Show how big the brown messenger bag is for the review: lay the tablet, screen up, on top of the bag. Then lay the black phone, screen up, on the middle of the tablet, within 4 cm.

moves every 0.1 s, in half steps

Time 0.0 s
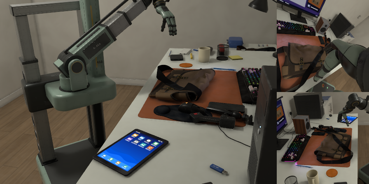C523 R540576641500600500549500413096t515488623i521606624m504606625r487607622e505538652

R499498496
R496502482502498498500
R491506461501494496500
R485514427503492495500
R483522399503492497500
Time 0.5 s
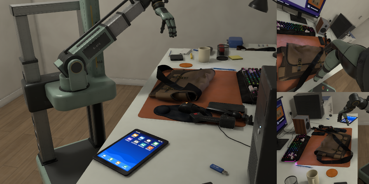C523 R539578633502600501552500415096t515488623i521606624m504606625r487607622e502540646

R478528378504492501500
R477530366505492503500
R477530362503492503500
R476530360503492503500
R475530362503492503500
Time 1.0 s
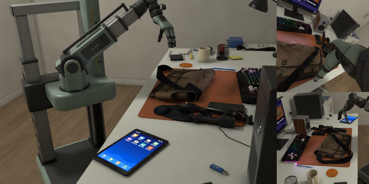C523 R534585606499600504557504418096t515488623i521606624m504606625r487607622e496546621

R475532362505492503500
R475532362505492503500
R476532360504492501500
R476530360502492502500
R476532360502492502500
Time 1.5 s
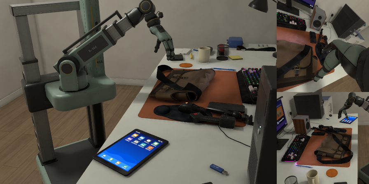C523 R529592577497600508562508422096t515488623i521606624m504606625r487607622e490552595

R477532362502492502500
R477532362502492502500
R477532362502490502500
R477532362502490502500
R476530360504492499500
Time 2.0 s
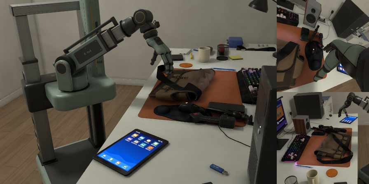C523 R524599548495599511567512427096t515488623i521606624m504606625r487607622e485558570

R476532360504492499500
R476532360502492502500
R477532362502492502500
R477532362502492502500
R477532362504490501500
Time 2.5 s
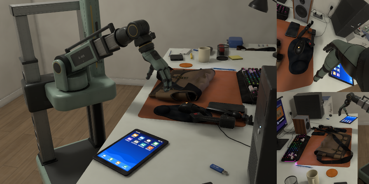C523 R519606519493599514572515432096t515488623i521606624m504606625r487607622e482562545

R477534362502490502500
R475538364502492502500
R476542368502494502500
R478546376
R480550384500496500500
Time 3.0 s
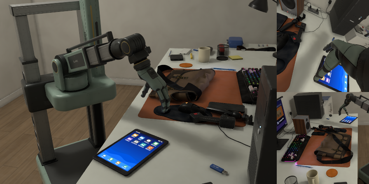C523 R514615492492598517575517436096t515488623i521606624m504606625r487607622e479568518

R481554391500496500500
R483556399
R484556405
R486550421
R488540439
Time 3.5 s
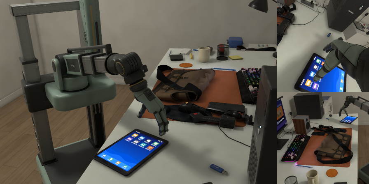C523 R510627472491598517576517438096t515488623i521606624m504606625r487607622e477577499

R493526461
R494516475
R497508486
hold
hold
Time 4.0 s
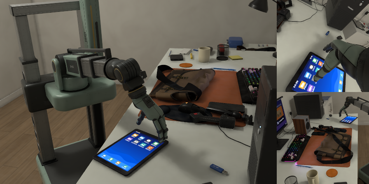C523 R509630468491598516576517438096t515488623i521606624m504606625r487607622e477580494

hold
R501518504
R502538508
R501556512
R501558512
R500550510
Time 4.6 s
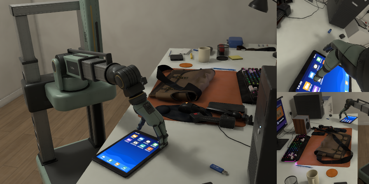C523 R509637469491598516576517438096t515488623i521606624m504606625r487607622e477586496

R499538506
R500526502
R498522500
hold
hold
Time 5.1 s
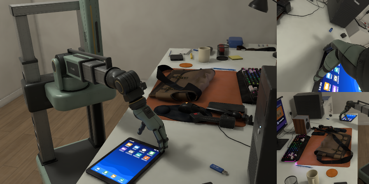C523 R510641470493599514576514437096t515488623i521606624m504606624r487607622e476590498

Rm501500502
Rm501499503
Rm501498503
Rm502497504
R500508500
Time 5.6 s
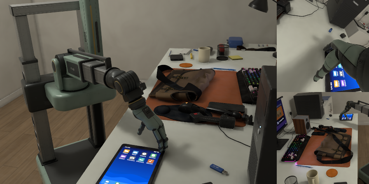C523 R510641470494599513576513437096t515488623i521606624m503608624r487607622e476591498

R499492496510496506500m502496503
R497484478510490506500
R491480453508482506500m502496502
R487478425505472503500m500498500
R481482406502466502500m499501499
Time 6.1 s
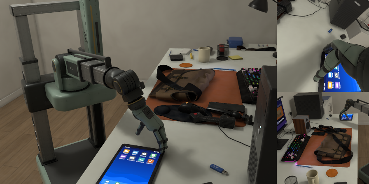C523 R508639464490598515581517444096t515488623i521606624m505604627r487607622e476587490

R479484398500464502500m499502498
R480486402500464502500
R483492416500470500500
R487500433500476500500
R490512455500484500500
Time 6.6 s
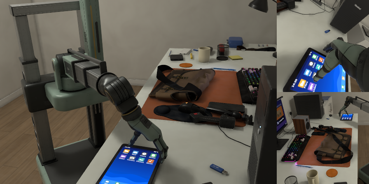C523 R504636445486598513592517465096t515488623i521606624m504606625r487607622e473585467

R493522477
R488524494
R479516505
R469506509500498500500
R461500511500496500500
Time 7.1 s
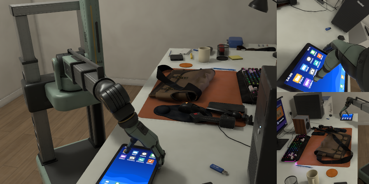C523 R501640443486598512593517469096t515488623i521606624m504606625r487607622e471588464

R450500514500492500500
R436498517500488500500
R422498518500486500500
R414498518500484500500
R409500517500484500500
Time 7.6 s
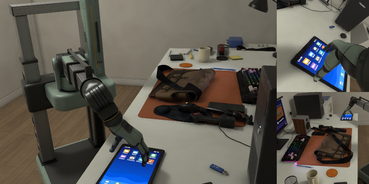C523 R487640446485598511596517477096t515488623i521606624m504606625r487607622e459588467

R407500517500484500500
R415500513500486500500
R427500511500486502500
R444500507500490502500
R460500503500492502500
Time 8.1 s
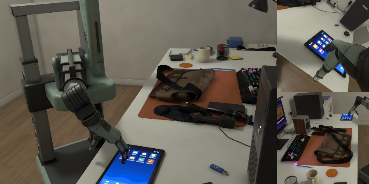C523 R470640449484598509598517487096t515488623i521606624m504606625r487607622e445589468

R474498502
hold
hold
hold
hold
R511486495
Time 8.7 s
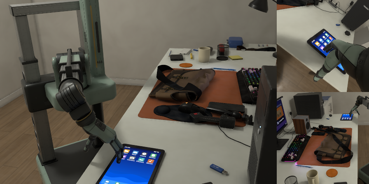C523 R467640449483598509598517489096t515488623i521606624m504606625r487607622e442588468

R525472492500502500500
R547468483500506500500
R566476477500510500500
R584486471500514500500
R593494468500516500500
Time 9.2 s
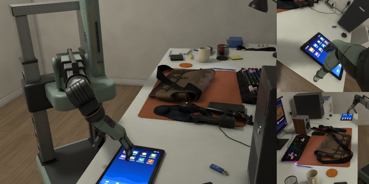C523 R477635446484598510597518484096t515488623i521606624m504606625r487607622e451584465

R597498468500518498500
R597500468500518498500
R595500468500518498500
R588504472500516500500
R563520479
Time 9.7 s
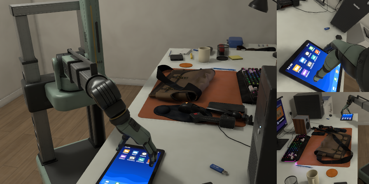C523 R497635439485598512594518472096t515488623i521606624m504606625r487607622e468584460

R538534487500506498500
R515538494
R506532499
R502522500500500500500
R500516500
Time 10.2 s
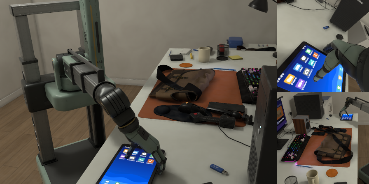C523 R502642437486598512594517469096t515488623i521606624m504606625r487607622e472590459

hold
hold
hold
R488500503
R479496507
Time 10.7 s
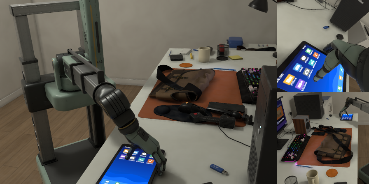C523 R502643437487598512594516469096t515488623i521606624m504606625r487607622e472590459

R470494511
R462496513
R449498518500496500500
R435498521500494500500
R422498526500492500500m500498501
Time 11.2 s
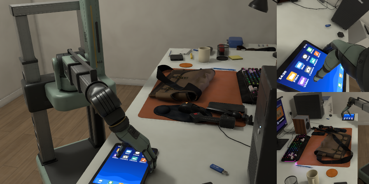C523 R493642441486598512594517471096t515488623i521606624m504608625r487607622e464590463

R412498528500492502500
R408500529500492502500m500497501
R408500527500492502500
R419500523500492500500
R430498518m499496500
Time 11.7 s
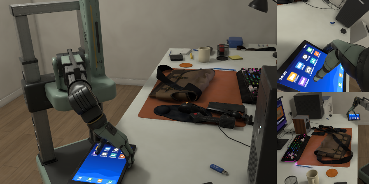C523 R476642446485598511596517476096t515488623i521606624m504608626r487607622e448590468

R450498514502494500500
R465500510
R481500504500498502500m500498500
hold
hold
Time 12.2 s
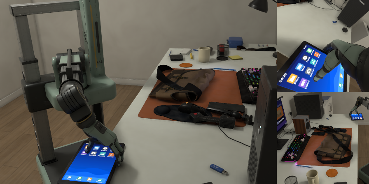C523 R467642449485598510596517479096t515488623i521606624m503605625r487607622e442590470

Rm501499500
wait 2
R500476500500500498500t500503501i500497501r500497500
R494458499498500492500t500506501i500493501m500499500r500493500
R467456499494500475500t500509501i500491501r500490500
R439472502488500456500t500510500i500490500r500490500
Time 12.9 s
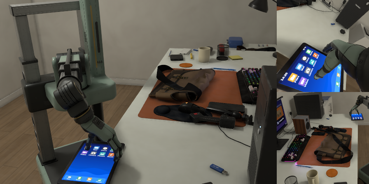C523 R466637449489599509597512479092t515494624i521598625m504605625r488599622e439587470

R415490503485500442500t500510500i500490500r500490500
R406502503481500435500t500511500i500490500r500490500
R402508502481500433500t500511500i500490500r500489500
R402510500481500433500t500511500i500490500r500489500
R406512501482500432500t500511500i500490500r500489500
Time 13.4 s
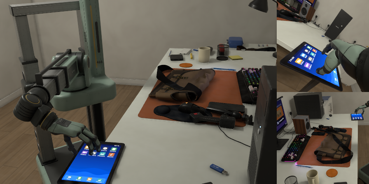C523 R449637449534594496592465481067t515511624i521582625m504605625r488582622e407599477

R414514501482500432500t500510500i500489500r500490500
R429518502482500432500t500509500i500490500
R445524500485500434500t500507500i500495500r500495500
R463530500487500435500t500501500i500497500r500496500
R477534499488500437500t500502500
